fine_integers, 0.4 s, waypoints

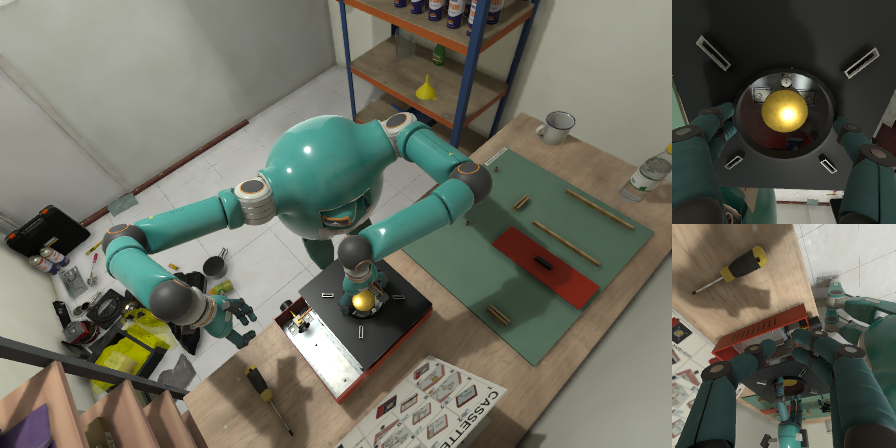R 384 -362 201, 4 26 -96, -99 11 -1, 17, tips 0 -18 145, 12 17 147, -12 16 146. L 413 -84 118, 0 0 -100, 26 -96 0, 107, tips 0 64 146, 12 -60 147, -12 -61 147. Base. Camera 732 -189 972, -54 13 -83, 43 89 -13
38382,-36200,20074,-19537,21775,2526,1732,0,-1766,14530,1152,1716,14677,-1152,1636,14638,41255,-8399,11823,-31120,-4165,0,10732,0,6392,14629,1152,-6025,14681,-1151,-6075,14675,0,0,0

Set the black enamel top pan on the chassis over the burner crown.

38377,-36197,20083,-19552,21738,2537,1773,0,-1734,14502,1152,1801,14667,-1151,1730,14615,41436,-8304,11229,-31110,-4301,-8,9278,0,1456,14225,1151,-2042,14486,-1151,-2083,14572,-5,-3,0
